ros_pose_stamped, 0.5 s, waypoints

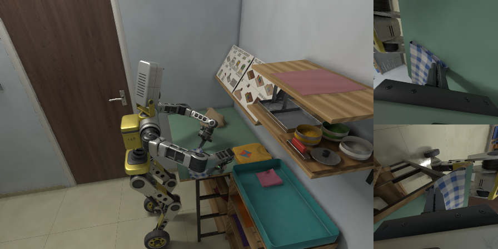R 386 -219 806, -52 21 -82, -84 1 54, 2. L 390 60 806, -59 -30 -75, 79 -1 -61, 2. Base. Camera 112 -1210 1826, 12 84 -53, 98 -18 -5
right_pose: {position: {x: 0.3863, y: -0.2186, z: 0.8064}, orientation: {x: 0.651, y: -0.699, z: -0.269, w: 0.125}}
right_gripper: {position: 0.0019}
left_pose: {position: {x: 0.3898, y: 0.0596, z: 0.8057}, orientation: {x: -0.630, y: -0.692, z: 0.330, w: 0.125}}
left_gripper: {position: 0.0022}
base: {forward: 0.0000, left: 0.0000, turn_left: 0.000}

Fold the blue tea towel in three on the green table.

right_pose: {position: {x: 0.3820, y: -0.2185, z: 0.8097}, orientation: {x: 0.650, y: -0.698, z: -0.272, w: 0.126}}
right_gripper: {position: 0.0157}
left_pose: {position: {x: 0.3858, y: 0.0595, z: 0.8095}, orientation: {x: -0.630, y: -0.692, z: 0.330, w: 0.125}}
left_gripper: {position: 0.0179}
base: {forward: -0.0001, left: 0.0000, turn_left: 0.000}
